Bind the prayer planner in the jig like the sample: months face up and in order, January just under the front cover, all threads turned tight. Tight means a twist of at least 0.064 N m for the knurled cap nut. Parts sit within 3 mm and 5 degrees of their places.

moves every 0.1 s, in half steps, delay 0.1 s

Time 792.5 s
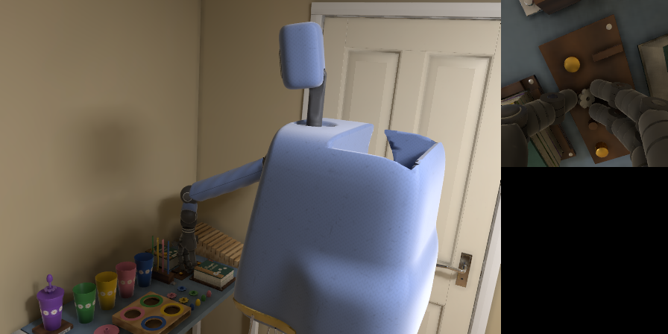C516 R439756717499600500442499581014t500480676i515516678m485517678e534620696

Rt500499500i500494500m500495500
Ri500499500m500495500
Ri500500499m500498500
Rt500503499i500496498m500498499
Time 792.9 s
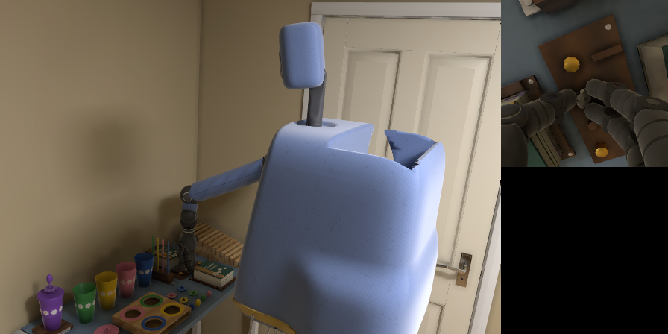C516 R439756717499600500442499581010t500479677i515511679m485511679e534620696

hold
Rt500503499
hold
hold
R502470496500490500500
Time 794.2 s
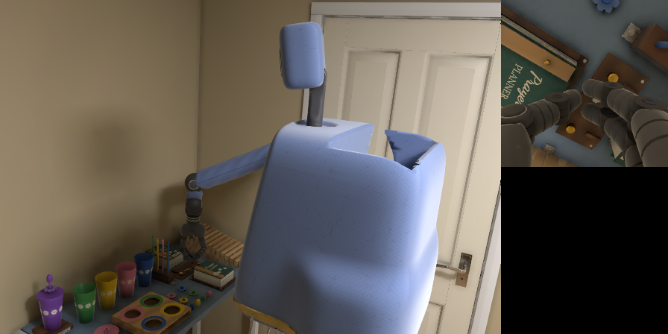C516 R446739709499600500400499492000t500486677i515507678m485507678e544603702

R518492478499442498500t500501499i500499499e505488502
R507496492498482501500t500502499i500497499m500498500e496502500
Ri500498499
R499498498500500500500
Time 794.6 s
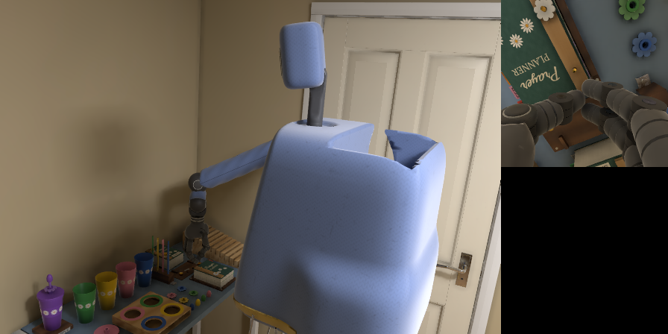C516 R450737704500600500415500448000t500489676i515506677m485507678e546599703

hold
hold
R491494505497508506500
R477494513494514510500t500498500i500503500m500503500
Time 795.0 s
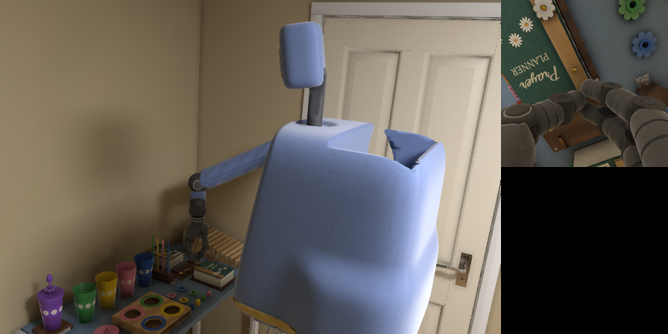C516 R450737704500600500415500448000t500490676i515505677m485506678e546599703

R466500522494516513500t500489501i500513501m500512501
R455508526493518516500t500483501i500520501m500519501
R451514530494520517500t500485500i500518500m500518500
R449514531494518517500t500491500i500511500
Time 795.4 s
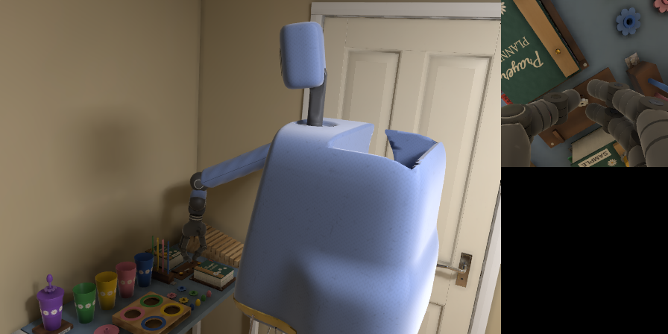C516 R443738709490599495410489458013t500480677i515516678m485516678e547602703

R458514526495516516500e493522495
R469512518496516514500
R479510512499512510500
R486510508500508509500
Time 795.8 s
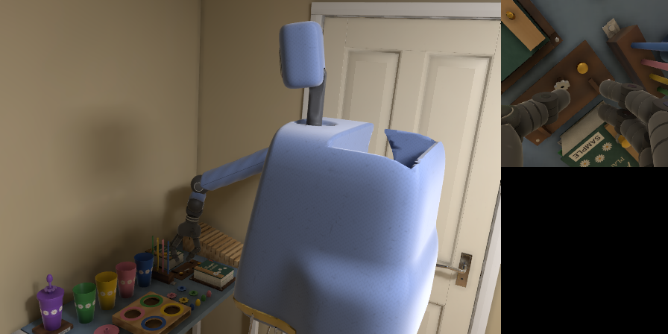C516 R434742715480598493407479470033t500472677i515526678m485527678e546606702

R495506503
hold
hold
hold
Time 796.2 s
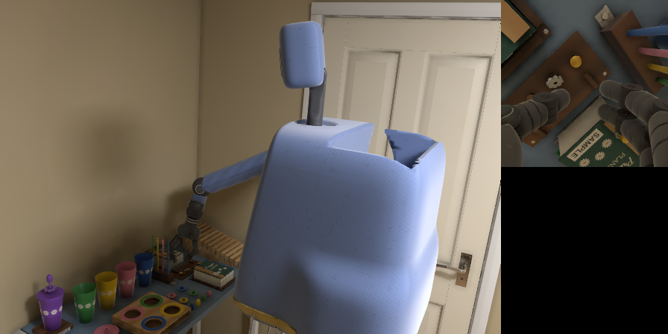C516 R431744717475597493407474475033t500471677i515527678m485527678e547608702

R503490501500540500500
R506486506500580500500
R509488508500594500500e513516499
R509492511500594500500
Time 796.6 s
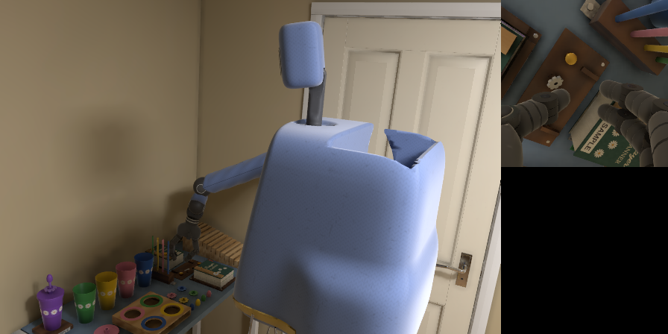C516 R431743718474597501403474503033t500471677i515527678m485527678e550610702

R511496515500594500500
R511500515501594497500
R506500515501594497500e464524489
R504504511502592499500e453528486
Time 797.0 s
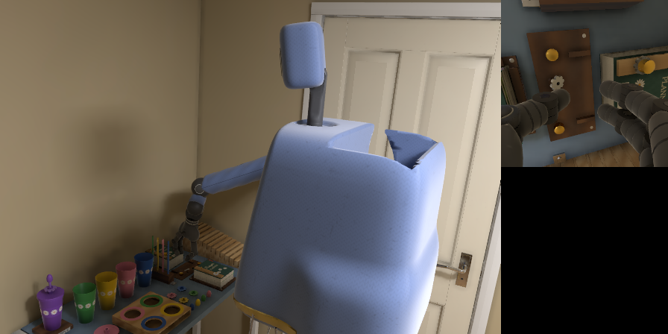C516 R434742722479597516424474560033t500471677i515527678m485527678e550614701

R506510510502580499500e454528485
R504524502502544499500e464528486
R503530498e478522490
R503524494
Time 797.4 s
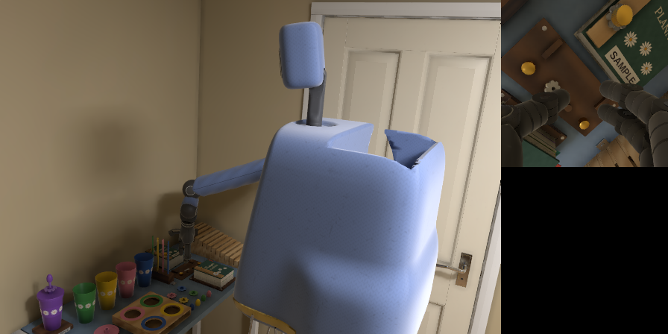C516 R435745725492597524473474593033t500471677i515527678m485527678e542619698

R506514494500500500500
R507508492
R506504490
R504504491
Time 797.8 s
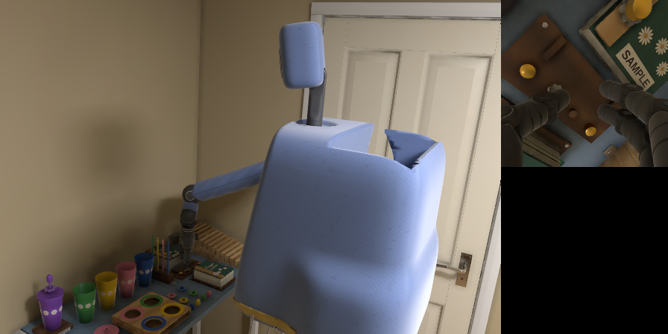C516 R436750724493597525475474593033t500471677i515527678m485527678e541622697

R505502493
R505500493
R507498492
R508498491
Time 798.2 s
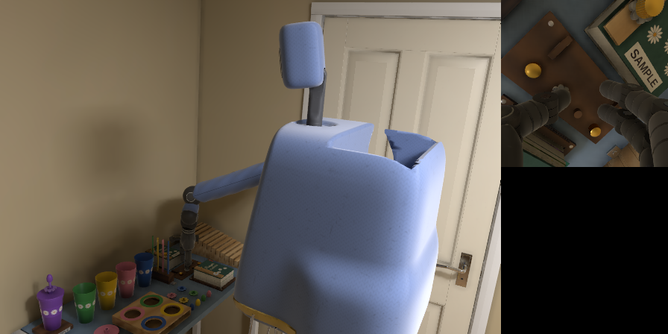C516 R437752723493597525475474593032t500473676i515527678m485527678e542622697

R507498492
R503496494
R500492496t500497501
R499484498
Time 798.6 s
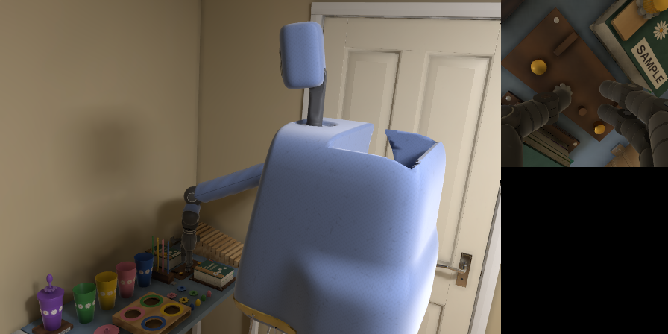C516 R438752722493597525475474593032t500473676i515527678m485527678e543622698

R501476497497496499500t500499500
R502474495491486496500t500501500
R502478492484476493500
R501488490479468491500
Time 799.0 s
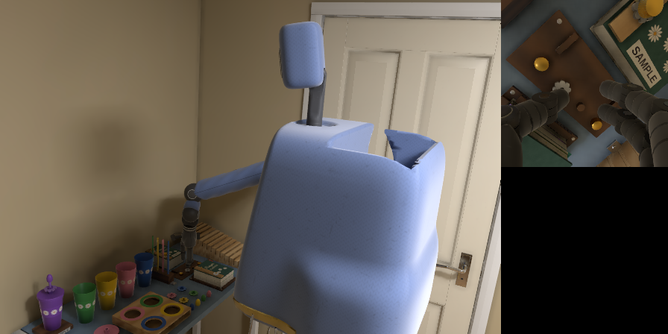C516 R438749721493597523472476593034t500471677i515527678m485527678e544620698

R503498485475466489500e465494495
R503508480478468490500e457496492
R503512480483476491500e457506490
R502506487493488495500
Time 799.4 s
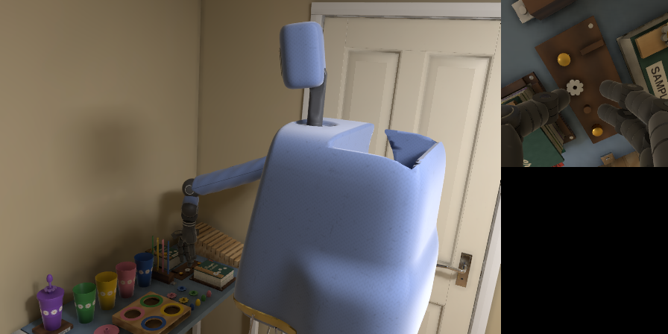C516 R438748718497600504447495585033t500472677i515527678m485527678e539618698

R502498495
R503496498
hold
hold
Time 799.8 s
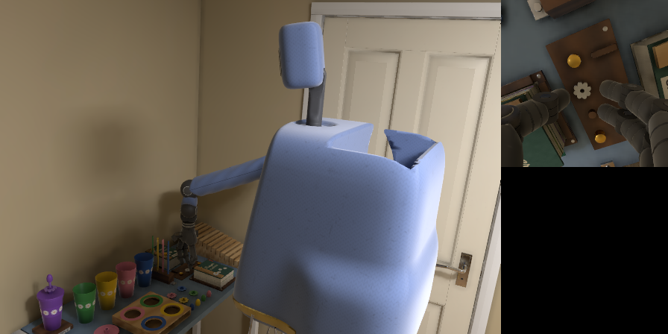C516 R439750717499600500442500582033t500472677i515527678m485527678e537619697

hold
R501498497
R502498499
hold
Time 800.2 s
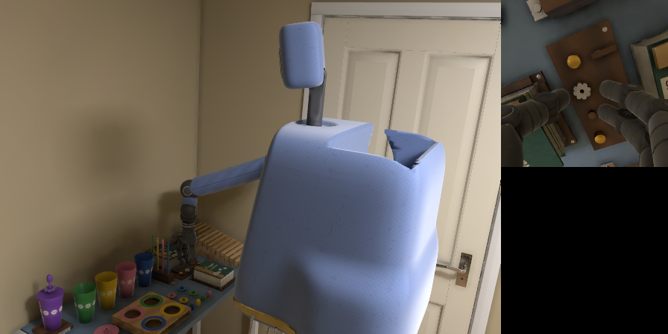C516 R439750717499600500442500582033t500472677i515527678m485527678e537619697

hold
R502508495499500498500
R502520495
R502522495
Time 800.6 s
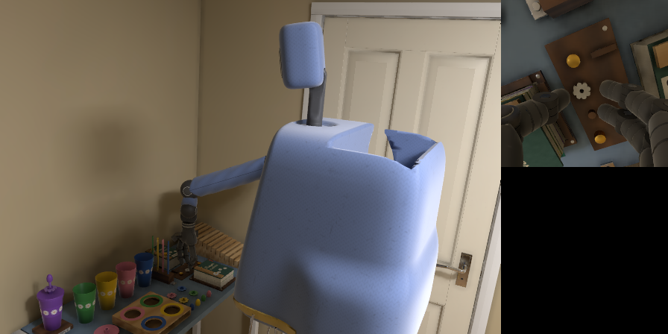C516 R439751717500600500443500582033t500472677i515527678m485527678e536619697

R502518496
R501512497
R501508497
hold
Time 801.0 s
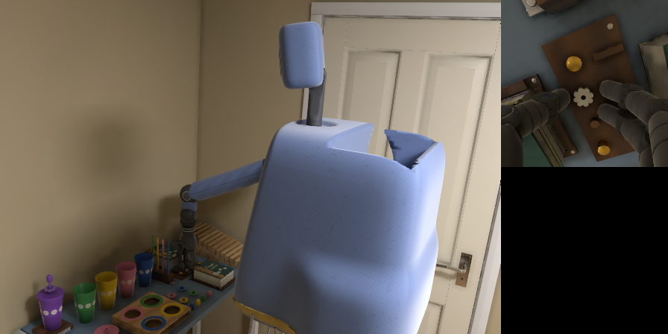C516 R439756717500600499443501582033t500472677i515527678m485527678e535622696

hold
Rt500505499i500496500m500496500
Rt500506499
Ri500496500m500496500
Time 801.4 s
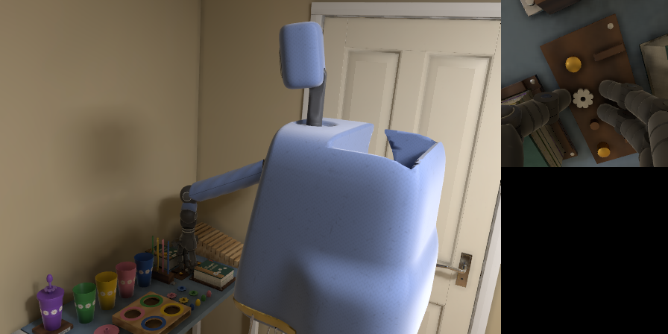C516 R439756717500600500442500582029t500474677i515525678m485526678e535622696

Rt500504500i500496500m500496500
Rt500504500i500496500m500496500
Rt500504500i500496500m500496500
Rt500504500i500496500m500496500
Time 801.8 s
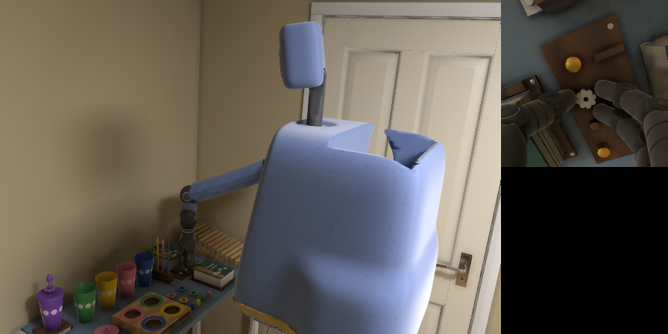C516 R439756717500600500442500582019t500480676i515520678m485521678e535622696

Rt500504500i500496500m500496500
Rt500504500i500496500m500496500
Rt500499500i500501500m500496500
Rt500501500i500499500m500499500
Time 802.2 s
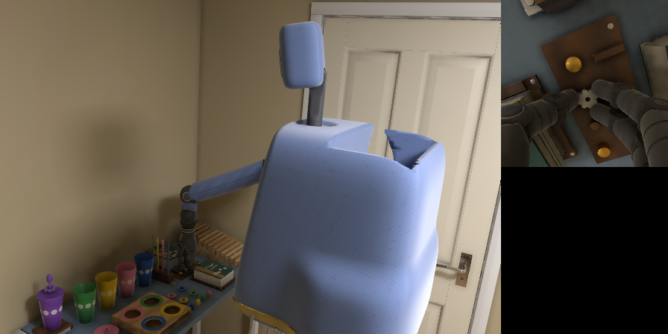C516 R439756717500600500442500582013t500482677i515517678m485518678e535622696

Rt500503499i500498499m500499499
hold
hold
R502470496502490499500t500503499
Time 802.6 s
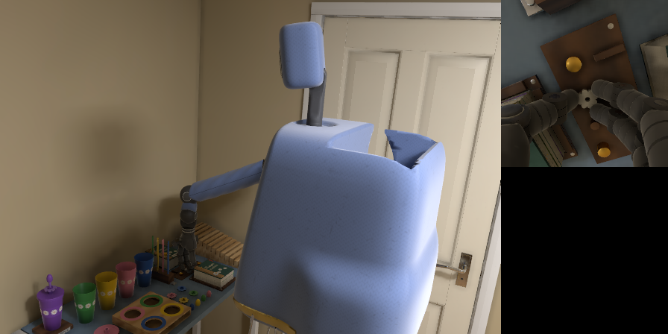C516 R439756716500600500442501582013t500482677i515517678m485517678e535622696

R503444494502474499500
R511436487500442500500t500503499m500498500
R522442478498410501500e519452517
R525450472498396501500e521450516
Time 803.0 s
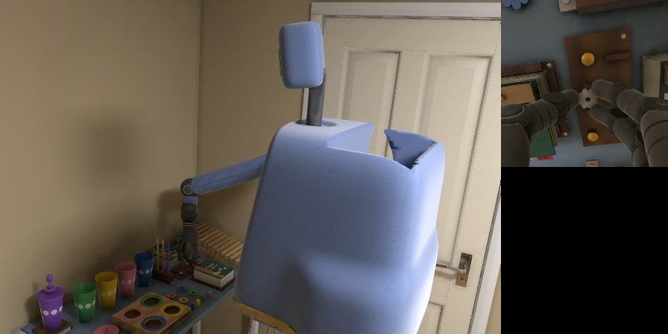C516 R441746715500600501419500559013t500483677i515517678m485518678e538617698

R531460469500394500500e521458513
R533472465500394500500e522468510
R535480464498396501500e521474509
R533488465497398499500e517478506
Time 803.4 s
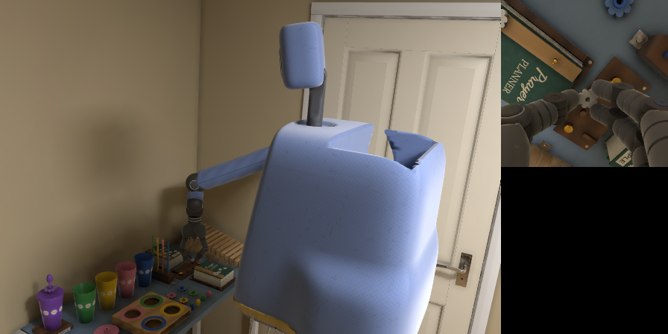C516 R448739708500600501402500482012t500483677i515517678m485518678e545606702

R531492469499400498500e512478505
R525498472500408500500
R519502477498422501500
R514504488497452499500
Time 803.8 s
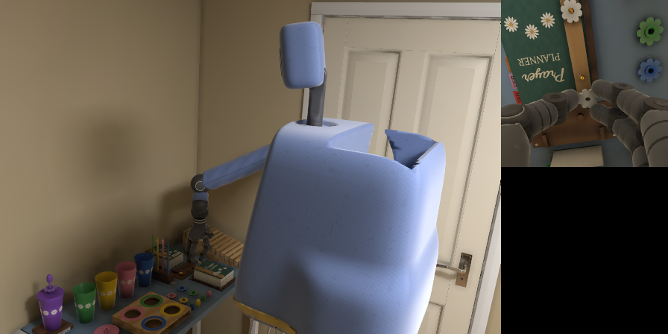C516 R453738703500600501433500426012t500483677i515517678m485518678e549601703

R504500495
R499496498500498500500
hold
R502496496
R511500496
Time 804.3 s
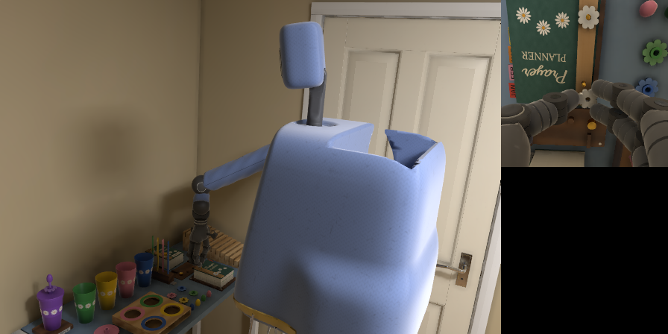C516 R454739701500600500451500413012t500483677i515517678m485518678e550600703

R519504496
R515506498
R505508497
R501508497
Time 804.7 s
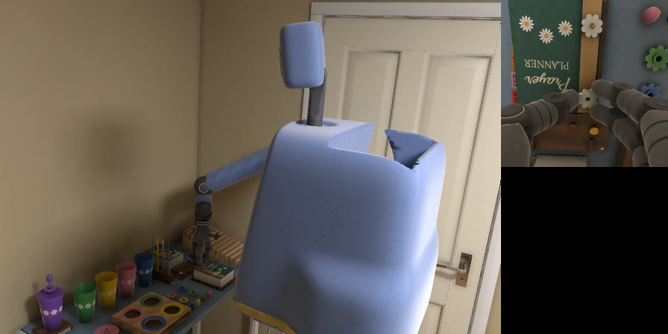C516 R457740701500600500450500413012t500483677i515517678m485518678e552601703

R501506497
R502506496
R502508496
R501504497
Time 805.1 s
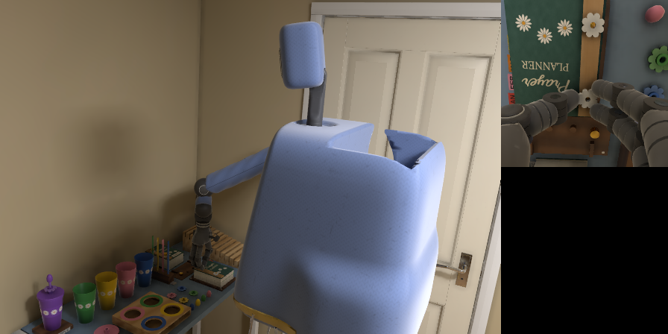C516 R457743701500600500450500413012t500483677i515517678m485518678e551602703

hold
hold
hold
R501494497t500501500i500499500m500499500
Rt500499500i500501500m500501500
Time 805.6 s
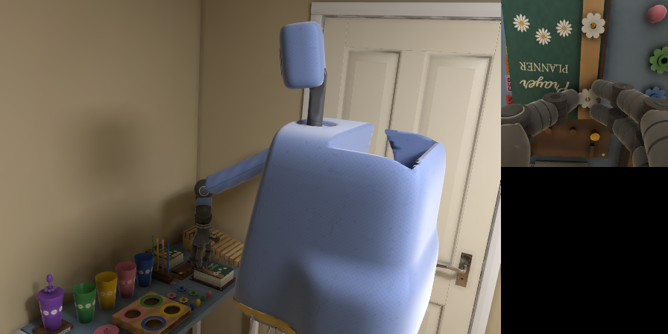C516 R457744701500600500450500413012t500483677i515517678m485517678e551603703

R501492497t500498500i500502500m500502500
R501486497t500497500i500504500m500504500
R501478497t500496500i500505500m500505500e498490501
R504468502t500488500i500511500m500511500e504482502
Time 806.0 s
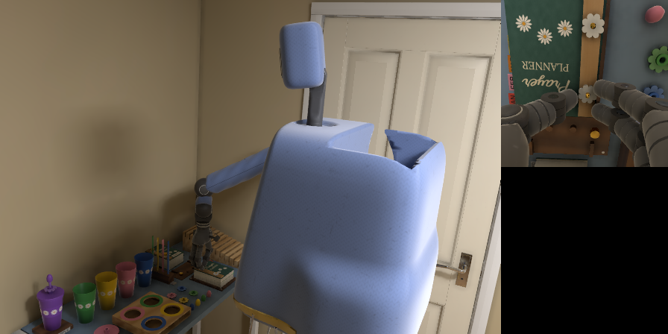C516 R457742701500600500450500413018t500480677i515520678m485520678e552602703

R508462509t500481500i500518500m500517500
R507472508t500476500i500523500m500523500
Rt500475500i500526500m500526500
Rt500474500i500527500m500527500
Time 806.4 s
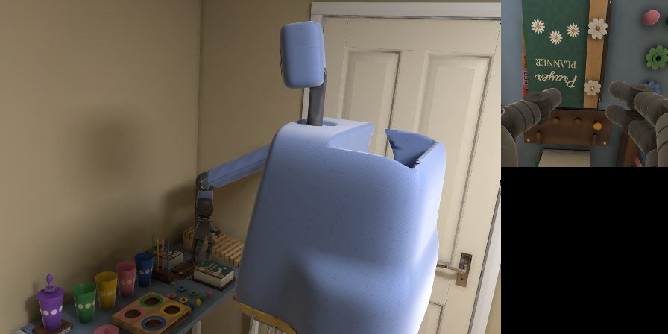C516 R458736703500600500450500413062t500457677i515541678m485541679e554598704

Rt500474499i500527499m500527499
Rt500474499i500524499m500527499
Rt500483500i500516500
Rt500491501i500511501m500512500
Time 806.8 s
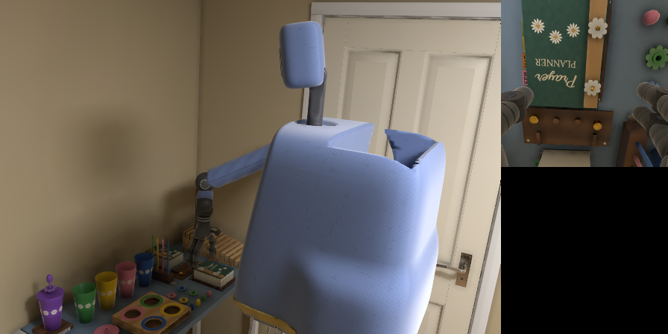C516 R458736703500600500450500413128t500424677i515574678m485575678e554598704

Rt500490500i500510500m500509500
Rt500491500i500510500m500509500
Rt500491499i500508499
Rm500503500
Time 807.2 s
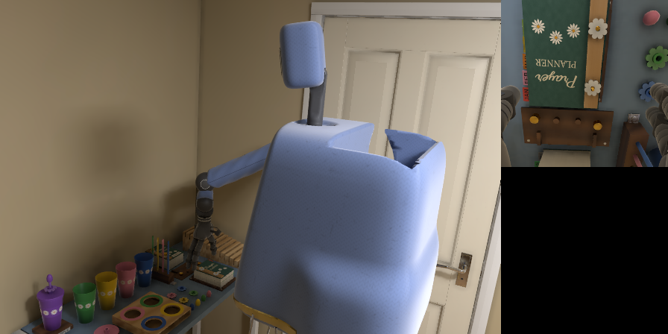C516 R458736703500600500450500413153t500412677i515588678m485589678e554598704

Ri500501500
hold
hold
R499494503t500509500i500491500m500491500
R498492508500498500500t500513500i500488500m500488500
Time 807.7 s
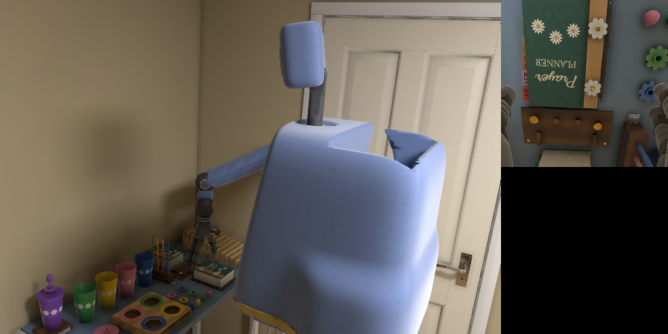C516 R458736703500600500450500413153t500409676i515590678m485590678e554598704

R495492512t500511500i500489500m500489500
R495496516502498499500t500509500i500489500m500489500
R495498519t500507500i500489500m500489500
R494498522501498502500t500506500i500489500m500489500
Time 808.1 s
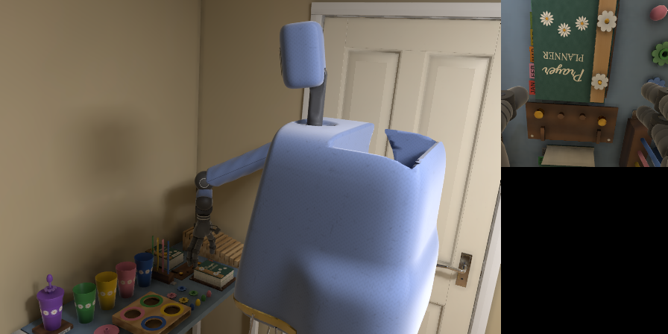C516 R457736706500600500451500413131t500423677i515576678m485576678e553598704

R493500525t500506500i500489500m500489500
R492502527500498500500t500506500i500489500m500489500
R490504531500496500500t500507500i500489500m500489500
R489504534t500508500i500489500m500489500
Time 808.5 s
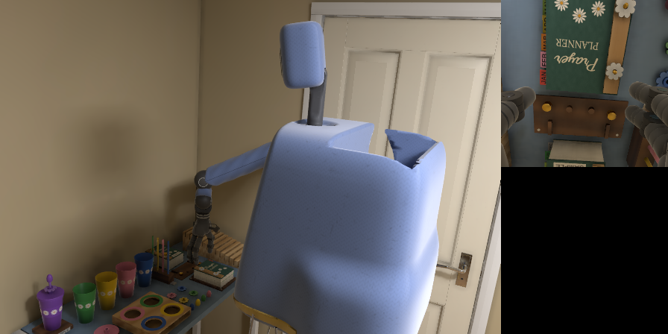C516 R455737713500600500453500412106t500432677i515560678m485560678e551598704

R491506533t500509500i500489500m500489500
R491508533503498501500t500509500i500488495m500488495
R491510533t500509499i500488489m500488489
R490512531500498500500t500509500i500487483m500487483
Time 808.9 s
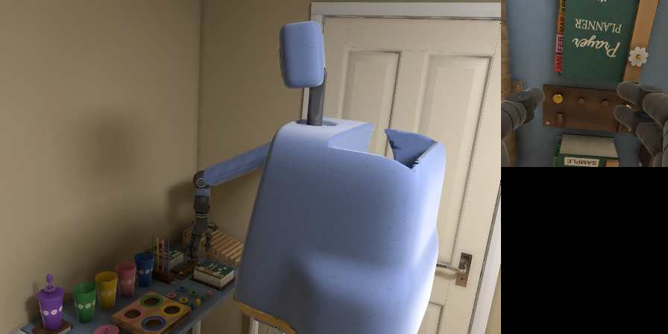C516 R453739720500600500454500411084t500441677i515547677m485547677e547600703

R492514530500496500500t500509498i500489487m500489487
R492516530t500512490i500490493m500490493
R492518527t500512486i500490498m500490498
R493520525503498501500t500512485i500489499m500489499e470514492
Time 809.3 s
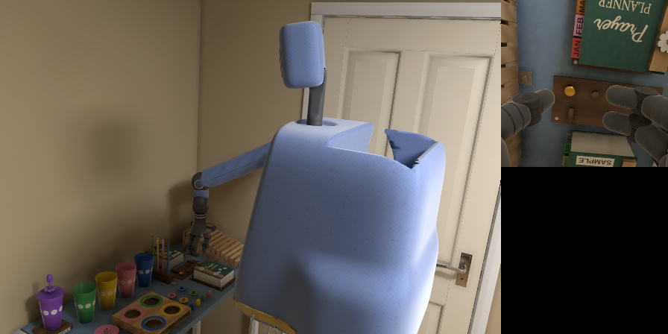C516 R451743728500600499456500410055t500454673i515531661m485531661e543602702

R496520521t500510491i500495500m500495500
R495520516500498500500t500508496i500496500m500496500
R497520511500498500500t500506499
R498516508t500505500
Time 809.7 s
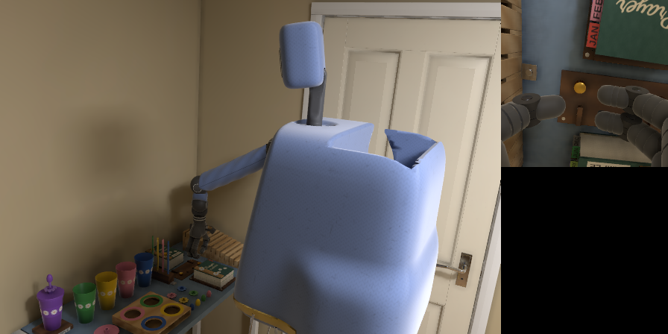C516 R450749734500600499458499409030t500470658i515522660m485522660e538605700

R500514504t500507500
R501514502t500503500
R500512500t500502499i500499499m500498499
R499510498t500500499i500499500m500499500
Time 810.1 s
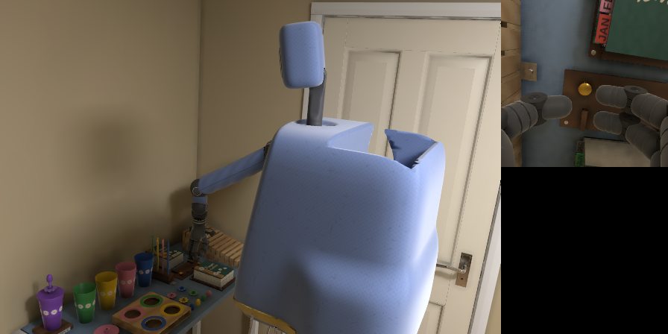C516 R450752735500600500458500409023t500475659i515521660m485521660e535607699

R499508498t500502500m500499500
R502504499t500502501i500500501m500501501
R502500499t500502500i500499500m500499500
Rt500501500i500501500m500501500
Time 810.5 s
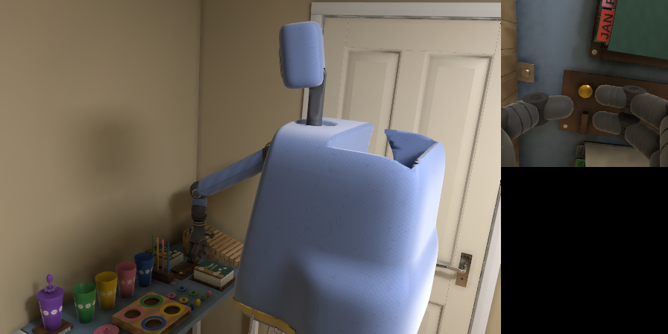C516 R449755736500600500458500409021t500477658i515520660m485520660e534609699

hold
Ri500501500
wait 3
R502494496
hold
R501496497
hold
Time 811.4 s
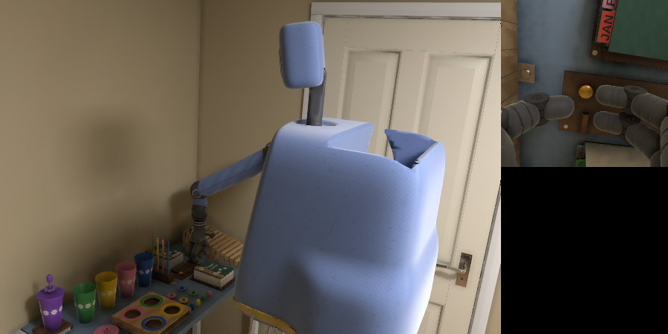C516 R449755735500600500458500409021t500478658i515521660m485521660e535609699

hold
R500512496500498500500
R500528496
R500528496
R501518497
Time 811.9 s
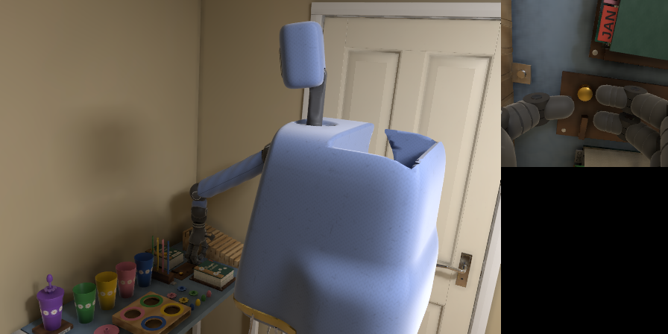C516 R449758735500600500459500409021t500478658i515521660m485521660e533611698

R501506497
hold
hold
R501498497
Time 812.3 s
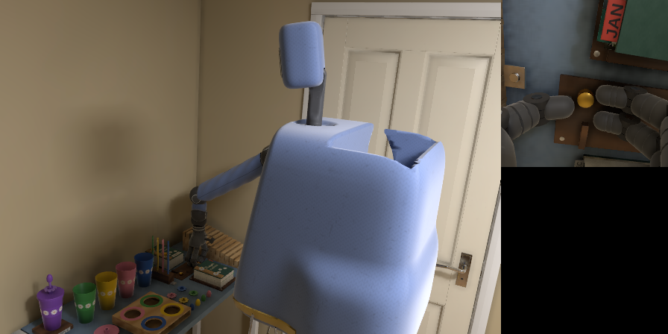C516 R449761735500600500459500409021t500478658i515521660m485521660e532613697

Rt500504500i500496500m500496500
Rt500505500i500495500m500495500
Ri500495500
Rt500503500i500495500m500495500
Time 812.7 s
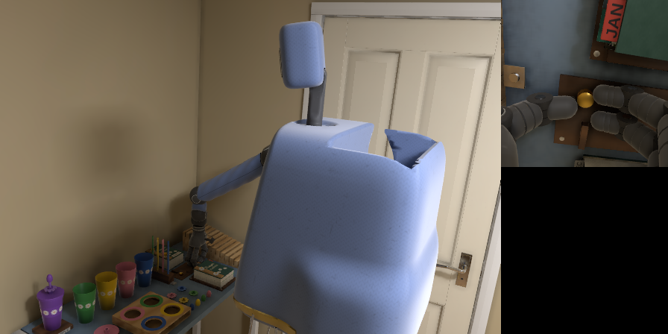C516 R449761735500600500459500409015t500481658i515518660m485518660e532613697

Rt500498500i500500501m500495500
Ri500501500m500495500
Rt500498500m500495500
Rm500495500
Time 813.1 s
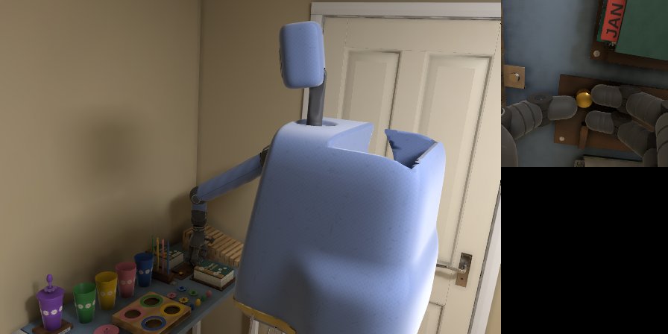C516 R449761735500600500459500409011t500481658i515516660m485512660e532613697

Rm500499500
Rt500503500i500498500
Ri500497499m500500499
hold
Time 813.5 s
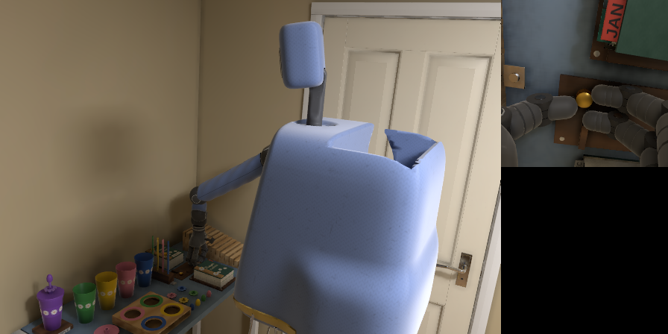C516 R449761735500600500459500409009t500482658i515516660m485509659e532613697

Rt500502499
hold
hold
R502468495500494500500
R504440491500484500500e510464510
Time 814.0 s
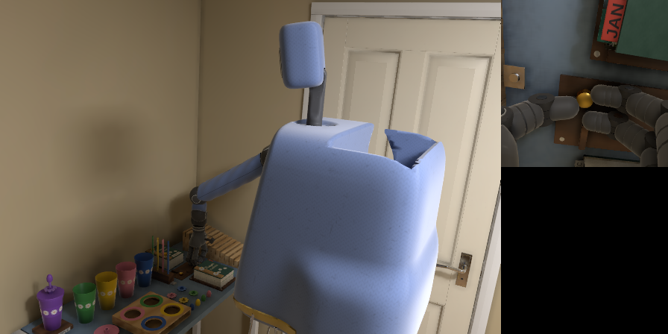C516 R449762735500600500459500409007t500483658i515516660m485509659e532613697

R511428482501450502500e516442516
R520432470500414500500e520440514
R525440458500398500500e521446513
R531452450500394500500e523450512
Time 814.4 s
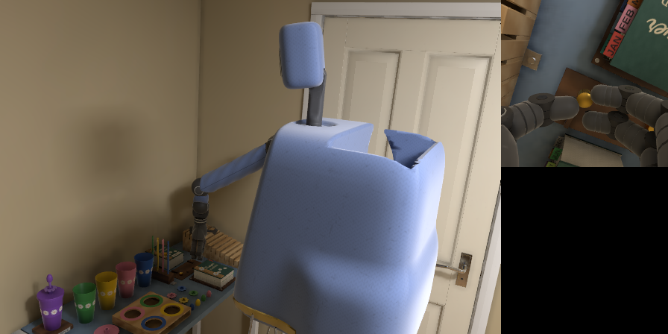C516 R451748732500600501495501400007t500483658i515516660m485509659e538601701

R535464441499392498500e523452508
R540472436497392499500e520458507
R542480432497394499500e524464505
R543486430498394501500e524470505
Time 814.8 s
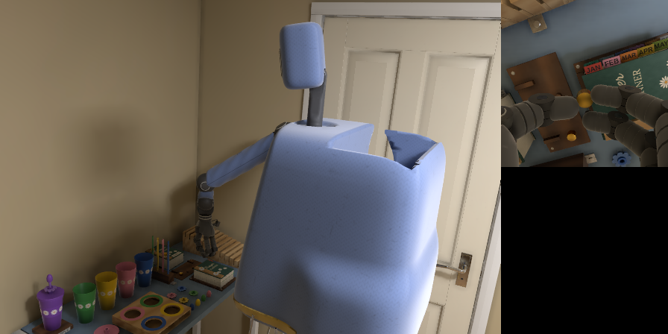C516 R459741720500600501570501428007t500483658i515516660m485509659e545589704

R545492429498394501500e518470504
R545494429500394500500
R542500432500394500500
R538502437497394499500e500480500
